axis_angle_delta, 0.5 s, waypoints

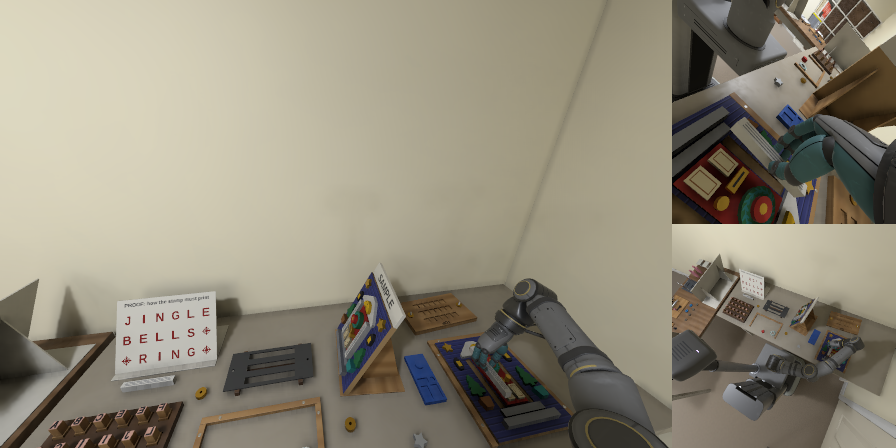R 355 -315 76, -5 -9 -99, 1 100 -9, 9, tips 13 29 104, 20 51 104, 6 50 105. Base. Camera 31 142 643, 91 -15 -39, -17 -99 0

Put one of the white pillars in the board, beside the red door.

position: 0.0 0.1 -2.7; rotation: 0.03 -0.05 1.00 0.5; gripper: 0.0; thumb: 0.1 1.6 -0.6; index: -0.1 -0.7 -0.3; middle: -0.1 -0.9 -0.4
base: 0.0 0.0 0.0
